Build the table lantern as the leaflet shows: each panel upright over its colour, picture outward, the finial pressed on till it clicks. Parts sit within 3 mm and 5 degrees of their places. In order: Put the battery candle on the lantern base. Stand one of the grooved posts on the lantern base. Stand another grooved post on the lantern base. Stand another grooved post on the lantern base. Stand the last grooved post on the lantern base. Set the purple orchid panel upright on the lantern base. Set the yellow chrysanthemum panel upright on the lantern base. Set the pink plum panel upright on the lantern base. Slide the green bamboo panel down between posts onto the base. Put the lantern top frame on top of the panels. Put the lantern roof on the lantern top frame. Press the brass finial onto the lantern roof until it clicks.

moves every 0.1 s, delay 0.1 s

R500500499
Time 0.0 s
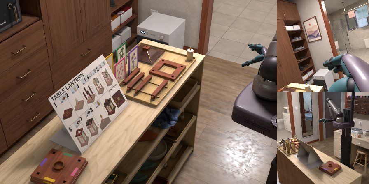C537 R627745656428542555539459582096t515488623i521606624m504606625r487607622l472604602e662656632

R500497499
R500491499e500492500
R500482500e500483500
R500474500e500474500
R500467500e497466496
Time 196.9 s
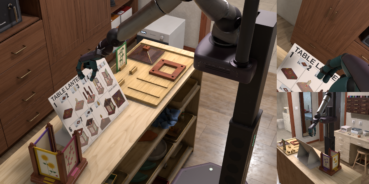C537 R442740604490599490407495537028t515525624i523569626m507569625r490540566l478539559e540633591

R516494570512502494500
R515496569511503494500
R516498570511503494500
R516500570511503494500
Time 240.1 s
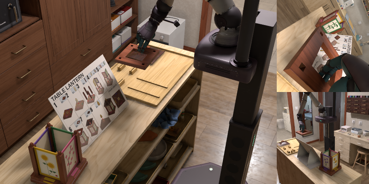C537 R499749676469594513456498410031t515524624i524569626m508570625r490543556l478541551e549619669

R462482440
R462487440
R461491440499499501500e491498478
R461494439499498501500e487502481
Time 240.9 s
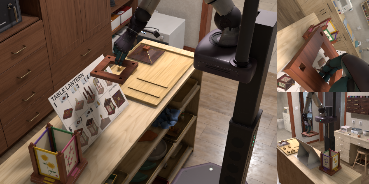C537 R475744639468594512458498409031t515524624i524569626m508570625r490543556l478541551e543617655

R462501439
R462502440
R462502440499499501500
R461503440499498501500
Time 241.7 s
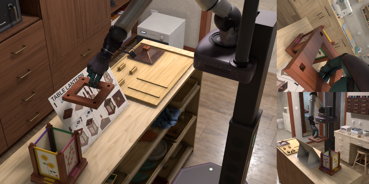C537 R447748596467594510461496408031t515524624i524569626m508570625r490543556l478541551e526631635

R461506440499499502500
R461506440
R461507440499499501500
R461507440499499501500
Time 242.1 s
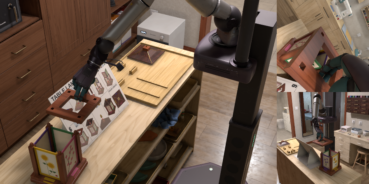C537 R434751576466594509462496408031t517524624i524569626m508569625r490543556l478541551e521641617

R462508441
R465510446499499502500
R470511452
R479515466e492547478
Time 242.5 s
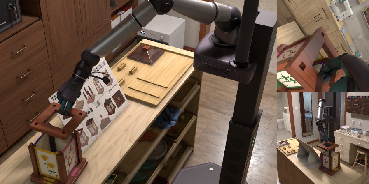C537 R423754560466594509463495407031t517524624i524569626m508569625r490543556l478541551e519653603

R488518480e493538487
R495514492e493525496
R499507498499500501500e495514499
Re497506501
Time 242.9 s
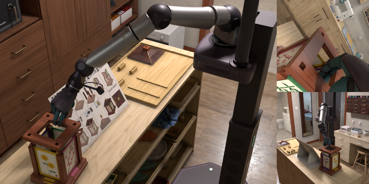C537 R419760553466593509463495407031t517524624i524569626m508569625r490543556l478541551e517666597

hold
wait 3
R502498502
R503498503t503535487
hold
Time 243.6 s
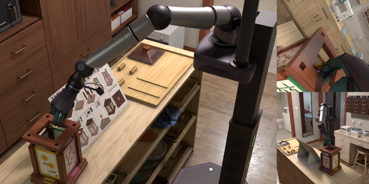C537 R419760553465593508463495407031t517524624i524569626m508569625r490543556l478541551e517666598

hold
hold
hold
R502499500500500500500
R502501500500499500500
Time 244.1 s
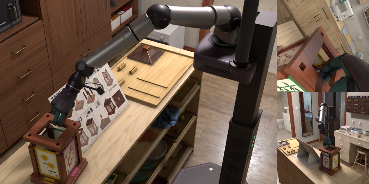C537 R419760553465593508463495407031t516524624i524569626m508569625r490543556l478541551e517666598

R502504500500499499500
R502505500500498499500
R502506501
R502505501500499500500
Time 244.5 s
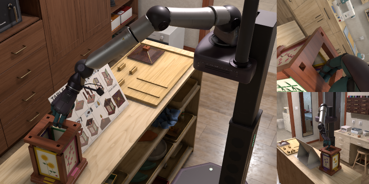C537 R419762553467594509465496407031t516524624i524569626m508569625r490543556l478541551e516668598

R501505501
R502505500
R502505500
R502505500
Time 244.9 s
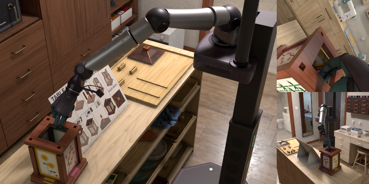C537 R419765553467594509465497406031t516524624i524569626m508569625r490543556l478541551e516670597

R502504500
R502504501
R502505501
R502505501
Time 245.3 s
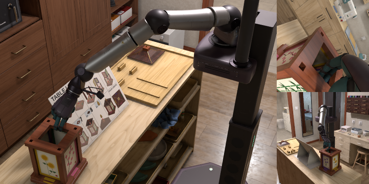C537 R419766553467594509465497406031t516524624i524569626m508569625r490543556l478541551e516671598

R502504500i498480494m498480491
R502502500
hold
hold
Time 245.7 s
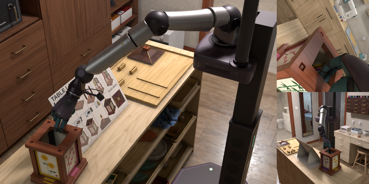C537 R419768553467594509465496406031t516524624i525569626m507569625r490543556l478541551e515673598

R502498501t503531489i498482494m498482492
R502498501500500500500t501515497i499492498m499492497
Rt500499500i500501500m501500500
Rt500498500i500503500m501503500
Rt500496500i500505500m500504500
Rt500489500i499512500m500512500r500499502l501499502
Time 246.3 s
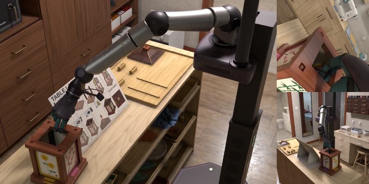C537 R419768553467594509465497406036t516521624i525572626m507572626r490543556l478541551e515673597

Ri499509500m499510500r500498506l501498505
Rt500494500m499506500r500499504l500499504
Rt499499500r500497504l500499502
Rt499501500m500499500r500498504l500500502
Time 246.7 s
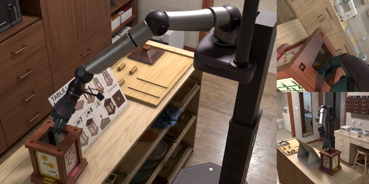C537 R419768553467594509465497406055t516511624i524581626m506582626r490542560l478540555e515673598

Ri500499500
Rt500501500
R503492500t500501500r500500502l501499503
R506480500
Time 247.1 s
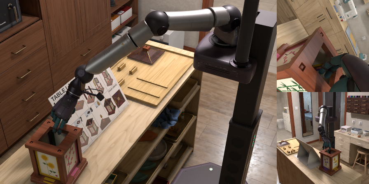C537 R419768553467594509465496406054t515512624i524581626m506581626r490540564l478540557e515673598

R511465504l500500502e506467502
R517455512r500501501e510452507
R522453527500501500500e512443516
R526460543501503500500e513441525
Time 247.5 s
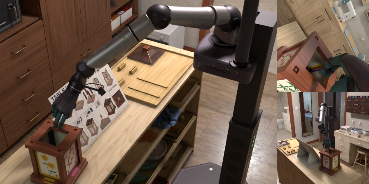C537 R422758555466594509465496406053t515513624i524581626m506581626r490540566l478539560e518659600

R529469556501505500500l501500500
R530478564502508500500
R530483567502511499500
R530487568503515499500
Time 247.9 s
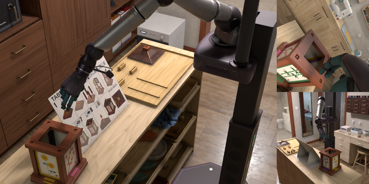C537 R430748572466593512459497409053t515513624i524581626m506581626r490540566l479539560e523641612

R529489568503517499500
R529490569504519500500e517468535
R527491564504518500500e515474537
R524493556503516499500e512479537
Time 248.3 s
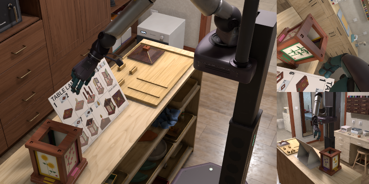C537 R437744592469593520445499417053t515513624i524581626m506581626r490540566l479539560e527632620

R521495548503514499500e510485533
R520496544503513499500e512486510
R523496550503515500500e517486486
R526495558503517500500e519486472
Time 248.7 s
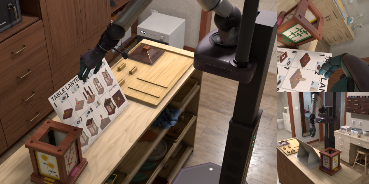C537 R444742609474593528431502427053t515513624i524581626m506581626r490540566l479539560e530626632

R527494565503518500500e518488474
R527494569503519500500e514491481
R527495571503519500500e510493488
R527496570503519500500e507495492
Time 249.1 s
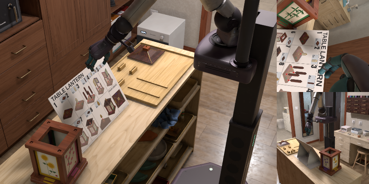C537 R453741632481591536417505444053t515513624i524581626m506581626r490540566l479539560e537621622

R527497569504519500500e504497496
R527498569504519500500e501500498
R527499569504518500500e498502501
R528500570503518500500e494504503
